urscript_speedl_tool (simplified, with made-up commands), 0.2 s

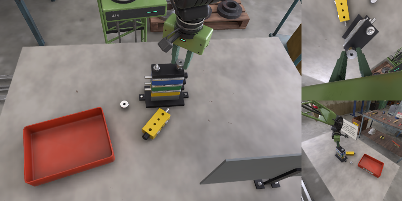R 100 470 420, 0 100 0, -86 0 52, 27. Base. Camera 638, 3 85 53, 100 -3 0

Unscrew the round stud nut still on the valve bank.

speedl(in_tool([0.000, 0.000, 0.000, 0.00, 0.00, -1.54]), a=5)
rq_move(196)
set_base([0.000, 0.000, 0.00])
